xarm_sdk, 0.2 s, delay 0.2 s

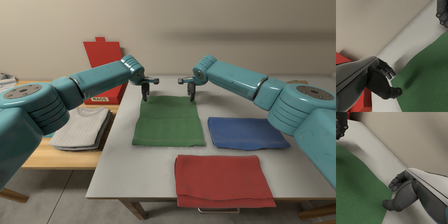R 715 -116 875, -3 0 -100, 100 0 -3, 38, tips 15 20 124, 21 73 125, 4 73 125. L 716 112 875, -3 0 -100, -100 0 3, 38, tips 15 -20 125, 21 -73 125, 4 -73 125. Base. Head 0 45. Camera 176 0 1299, 71 0 -71, 0 -100 0
right.set_servo_cartesian([715.2, -115.7, 875.5, -178.0, 0.0, 89.9])
right.set_gripper_position(338)
right.move_thumb(15.0, 20.2, 124.3)
right.move_index(21.2, 73.4, 125.5)
right.move_middle(4.1, 73.2, 125.3)
left.set_servo_cartesian([715.9, 111.8, 875.4, 178.2, -0.1, -90.1])
left.set_gripper_position(337)
left.move_thumb(15.4, -20.3, 124.6)
left.move_index(21.2, -73.3, 125.4)
left.move_middle(4.3, -73.4, 125.2)
base.move(0.0, 0.0, 0.0)
head.move(0.0, 45.0)

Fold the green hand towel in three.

right.set_servo_cartesian([719.0, -115.9, 853.8, -178.0, 0.0, 89.8])
right.set_gripper_position(339)
right.move_thumb(14.7, 19.6, 124.0)
right.move_index(21.2, 73.7, 125.6)
right.move_middle(3.9, 73.8, 125.3)
left.set_servo_cartesian([719.8, 111.7, 854.2, 178.2, 0.0, -90.1])
left.set_gripper_position(340)
left.move_thumb(15.2, -19.8, 124.0)
left.move_index(21.1, -73.6, 125.5)
left.move_middle(4.3, -73.2, 125.1)
head.move(0.0, 44.8)
